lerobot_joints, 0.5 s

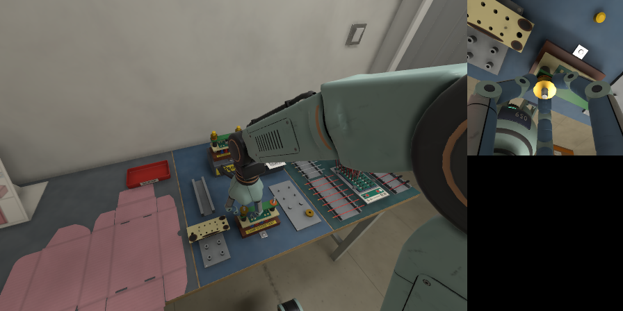R joints -7 -1 122 -1 48 97, 349 42 106, 1 0 -100, 0 -100 0, 21, tips 0 -19 146, 16 8 146, -16 9 146. Torso joints 153. Base. Camera 61 182 611, 70 -26 -66, -34 -94 0
{"j1.pos": -6.7, "j2.pos": -0.9, "j3.pos": 121.6, "j4.pos": -1.5, "j5.pos": 47.6, "j6.pos": 97.4, "grip.pos": 15, "thumb_x.pos": 0.0, "thumb_y.pos": -19.3, "thumb_z.pos": 146.3, "index_x.pos": 16.2, "index_y.pos": 8.4, "index_z.pos": 146.2, "middle_x.pos": -16.4, "middle_y.pos": 8.8, "middle_z.pos": 146.2, "t1.pos": 153.2, "forward.pos": 0.0, "left.pos": 0.0, "turn_left.pos": 0.0}

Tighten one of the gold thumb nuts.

{"j1.pos": -6.7, "j2.pos": -1.0, "j3.pos": 121.8, "j4.pos": -1.6, "j5.pos": 47.4, "j6.pos": 160.1, "grip.pos": 5, "thumb_x.pos": 0.0, "thumb_y.pos": -9.4, "thumb_z.pos": 142.2, "index_x.pos": 1.4, "index_y.pos": 2.2, "index_z.pos": 138.9, "middle_x.pos": -4.1, "middle_y.pos": 0.6, "middle_z.pos": 139.3, "t1.pos": 153.2, "forward.pos": -0.1, "left.pos": 0.1, "turn_left.pos": 0.0}
